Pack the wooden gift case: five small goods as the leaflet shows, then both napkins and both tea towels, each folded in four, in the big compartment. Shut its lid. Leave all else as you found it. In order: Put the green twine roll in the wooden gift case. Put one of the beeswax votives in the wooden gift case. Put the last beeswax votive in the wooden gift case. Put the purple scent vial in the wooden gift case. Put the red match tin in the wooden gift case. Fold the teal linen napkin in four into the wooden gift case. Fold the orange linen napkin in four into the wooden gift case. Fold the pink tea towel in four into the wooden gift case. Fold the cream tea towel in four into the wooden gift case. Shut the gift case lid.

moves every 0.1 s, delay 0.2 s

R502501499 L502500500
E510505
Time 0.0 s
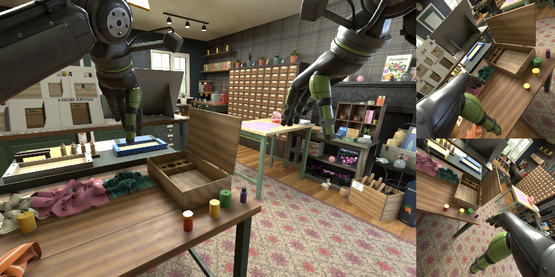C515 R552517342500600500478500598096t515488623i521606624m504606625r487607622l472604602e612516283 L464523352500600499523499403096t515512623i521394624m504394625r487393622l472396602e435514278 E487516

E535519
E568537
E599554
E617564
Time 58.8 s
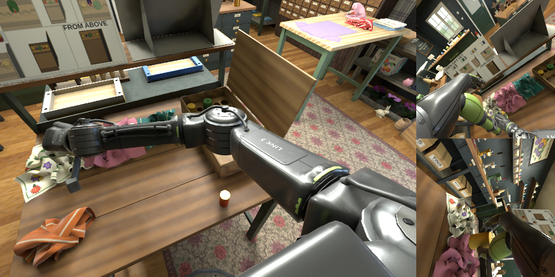C547 R406610343478581555403474501032t515522624i524567625m506571625r490543556l478542551e517574325 L437511345500600499542499409096t515512623i521394624m504394625r487393622l472396602e422502266 E475548

R534498524500509500500
R533498524500510500500e512497506
R533498524500510500500e511495506
R533497524500509500500
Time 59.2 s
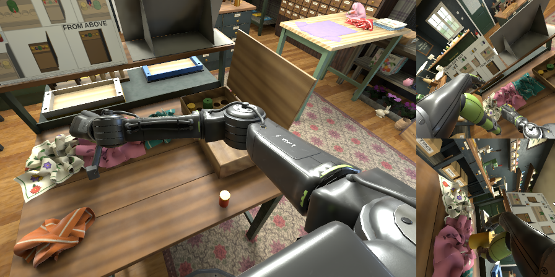C547 R420609354486581557405474514032t515522624i524567625m506571625r490543556l478542551e528575329 L437511345500600499542499409096t515512623i521394624m504394625r487393622l472396602e422502266 E475548

R533498524500509500500
R533498524500510500500
R533498524500510500500
R533498524500509500500
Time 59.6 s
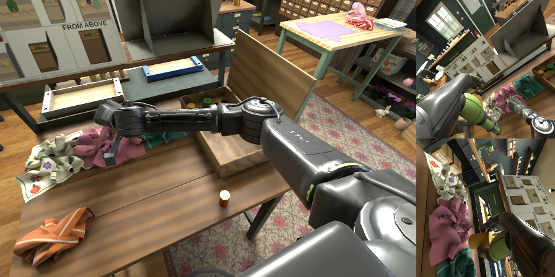C547 R434608364494581558408474527032t515522624i524567625m506571625r490543556l478542551e538575333 L437511345500600499542499409096t515512623i521394624m504394625r487393622l472396602e422502266 E475548

R534498524500509499500e510493504
R534497524500509500500
R533497524500510500500
R533498524500510500500
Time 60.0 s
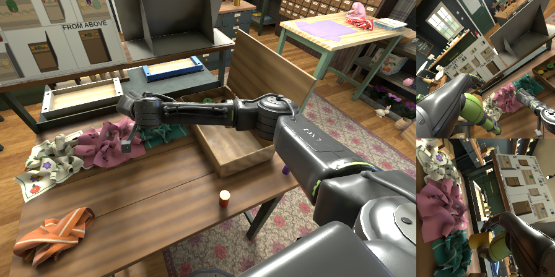C547 R448607375503581559412474540032t515522624i524567625m506571625r490543556l478542551e547574334 L437511345500600499542499409096t515512623i521394624m504394625r487393622l472396602e422502266 E475548

R533498524500509500500
R533498525500509500500
R533498525500510500500e506495501
R533499524500509500500e506492502
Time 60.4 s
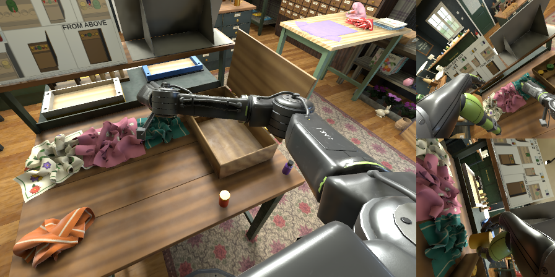C547 R462606385511581557419474552032t515522624i524567625m506571625r490543556l478542551e555573335 L437511345500600499542499409096t515512623i521394624m504394625r487393622l472396602e422502266 E475548

R533499524500507500500
R533501525500506500500
R534502525501506500500
R533502525501506500500
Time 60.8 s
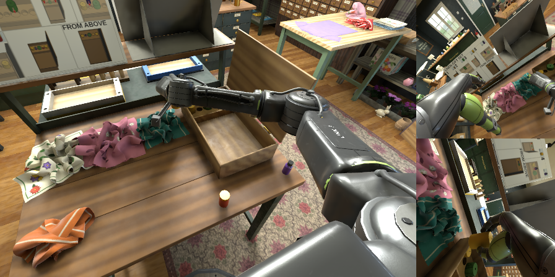C547 R476605396518581556425474561032t515522624i524567625m506571625r490543556l478542551e562571335 L437511345500600499542499409096t515512623i521394624m504394625r487393622l472396602e422502265 E475548

R533501525500506500500
R533502525500506500500
R533502525500505500500e504494501
R533502525500505500500t502515497e503493501
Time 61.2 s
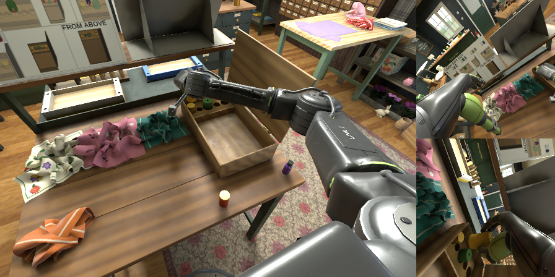C547 R490606407523581554431474568032t515522624i524567625m506571625r490543556l478542551e568571334 L437511345500600499542499409096t515512623i521394624m504394625r487393622l472396602e422502265 E475548

R533501525500506500500
R532502524500506500500
R533503525501506500500
R534502525501506501500
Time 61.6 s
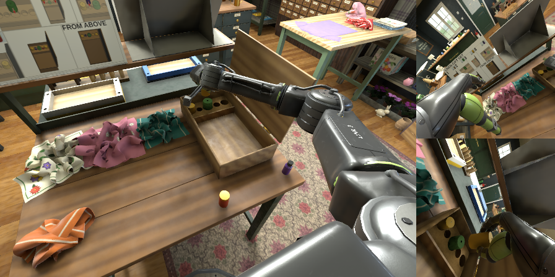C547 R503607418527581552437475573032t515522624i524567625m506571625r490543556l478542551e572569334 L437511345500600499542499409096t515512623i521394624m504394625r487393622l472396602e421502265 E475548

R532503524500505501500
R530510523500505500500
R526518521500504500500
R519529515501503500500e487507501
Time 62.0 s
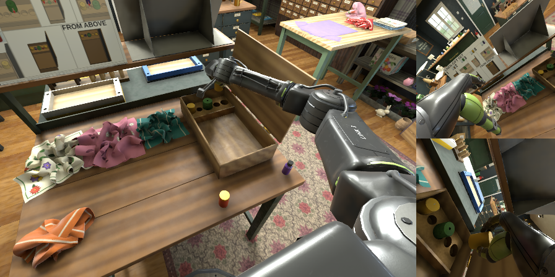C547 R517608429531581549443474578032t515522624i524567625m506571625r490543556l478542551e574569333 L437511345500600499542499409096t515512623i521394624m504394625r487393622l472396602e421502265 E475548

R511534509501501500500e485509501
R506532505
R504523503
R502513501
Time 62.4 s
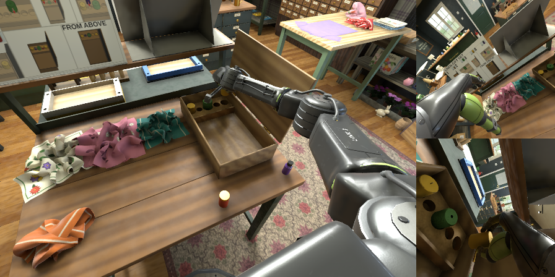C548 R524620435533581548446474580032t515522624i524567625m506571625r490543556l478542551e571572333 L437511345500600499542499409096t515512623i521394624m504394625r487393622l472396602e421502265 E475548

hold
hold
hold
hold
hold
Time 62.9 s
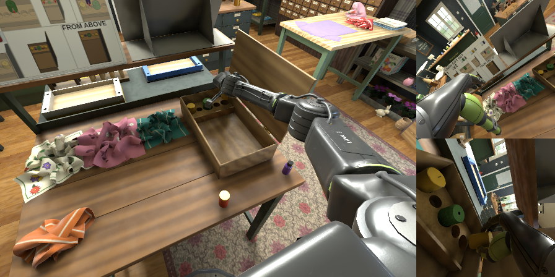C547 R524625435533581549446474580032t515522624i524567625m506571625r490543556l478542551e568575333 L437511345500600499542499409096t515512623i521394624m504394625r487393622l472396602e421502265 E475548

R501501500
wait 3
R501502500
R501504501
R501506501
R501507501
R501507501
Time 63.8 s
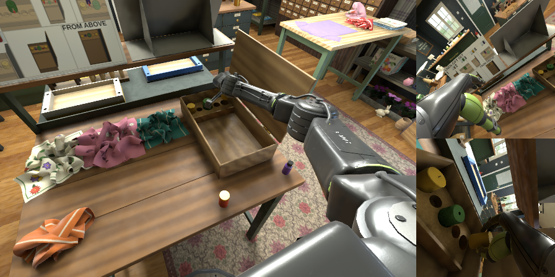C547 R524625436533581549446474580032t515522624i524567625m506571625r490543556l478542551e568575333 L437511345500600499542499409096t515512623i521394624m504394625r487393622l472396602e421502265 E475548

R502506501t500515497
R502506500
R501506500
R501507500
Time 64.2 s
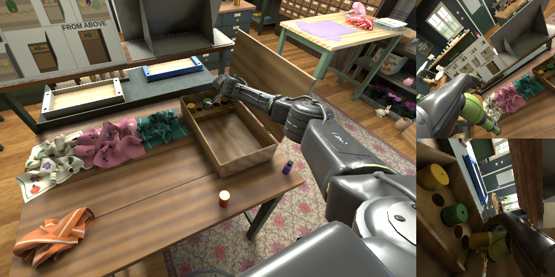C548 R524628436533581549446474580032t515522624i524567625m506571625r490543556l478542551e566576333 L437511345500600499542499409096t515512623i521394624m504394625r487393622l472396602e421502265 E475548

R501507500
R501506500
R501506500
R501506500
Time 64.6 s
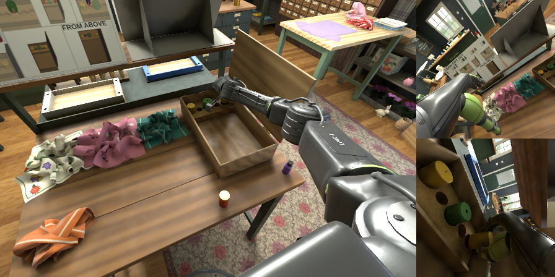C548 R524631436533581549446474580032t515523625i524567625m506571625r490543556l478542551e565578333 L437511345500600499542499409096t515512623i521394624m504394625r487393622l472396602e421502265 E475548

R501506500
R501506500
R501507499
R501507499
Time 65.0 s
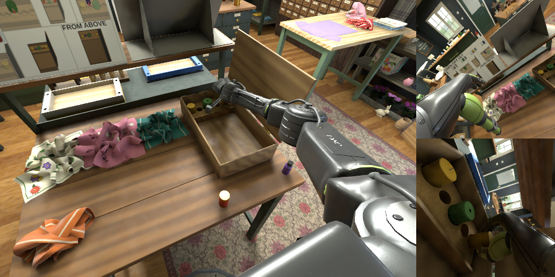C548 R524633437533581549446474580032t515523625i524567625m506571625r490543556l478542551e563579333 L437511345500600499542499409096t515512623i521394624m504394625r487393622l472396602e421502265 E475548

R502507500
R502506500
R501505500
hold
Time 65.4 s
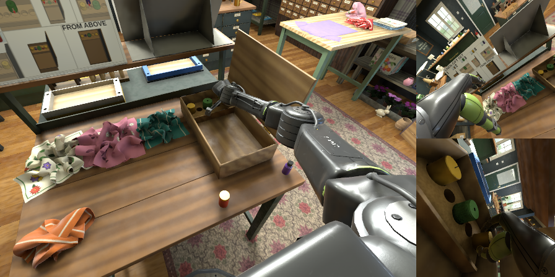C547 R524635437533581549446474580032t515523625i524567625m506571625r490543556l478542551e562580332 L437511345500600499542499409096t515512623i521394624m504394625r487393622l472396602e421502265 E475548

R501502499
R501501499
hold
Rt500511498i499495499m500495499
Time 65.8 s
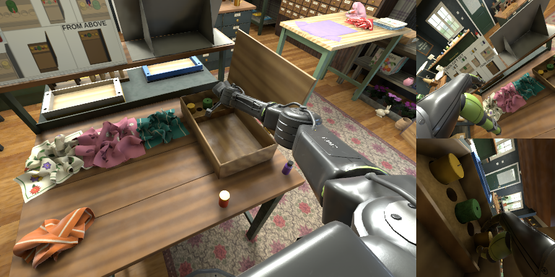C548 R524637437533581549446474580032t515523625i524567625m506571625r490543556l478542551e561580332 L437511345500600499542499409096t515512623i521394624m504394625r487393622l472396602e421502265 E475548

Rt500504500i500498500m500498500
Rt500499500i500501500m500501500
Rt500497500i500503500m500503500
Rt500496500i500505500m500505500
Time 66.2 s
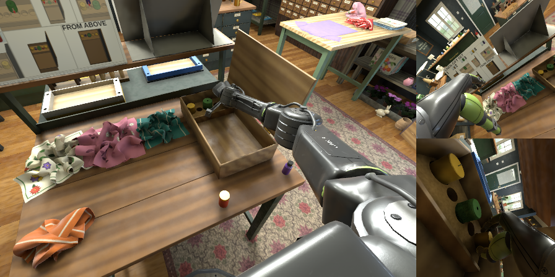C548 R524637437533581549446474580033t515521625i525568626m506572626r490543556l478542551e561581332 L437511345500600499542499409096t515512623i521394624m504394625r487393622l472396602e421502265 E475548

Rt500496500i500508500m500505500r500500503l500499504
Rt500498500i499505500r500499504l500499503
Rm500500499r500498507l501498506
Rm500499500r500499504l500499503
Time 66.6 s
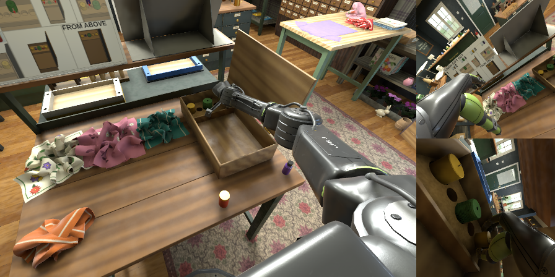C547 R524637437533581549446474580043t515517625i525575626m506577626r490543558l478541553e561580332 L437511345500600499542499409096t515512623i521394624m504394625r487393622l472396602e421502265 E475548

Rr499501503l500500503
Rm500499500r500500502l500500502
Rt501501500r500500502
hold
R501500500r500499501l501500501
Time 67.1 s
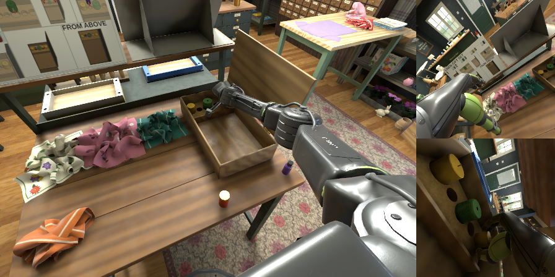C547 R524637437533581549446474580044t515517625i524576626m506576625r490541564l478540558e561580332 L437511345500600499542499409096t515512623i521394624m504394625r487393622l472396602e421502265 E475548

R501492499t501501499r500499501
R501481499t500500499
R501468497
R499460493499500501500t500499500r500500501
R498462485497499504500e522480503
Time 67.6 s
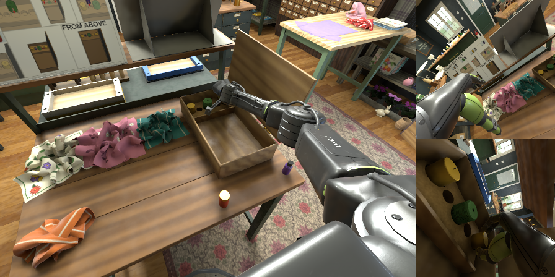C548 R524633436533581549446474580042t515519624i524576626m506576625r490541565l479539559e564579332 L437511345500600499542499409096t515512623i521394624m504394625r487393622l472396602e421502265 E475548

R497468476495499508500e526482500
R497478467493500511500
R495485461492499513500
R495489457491499514500
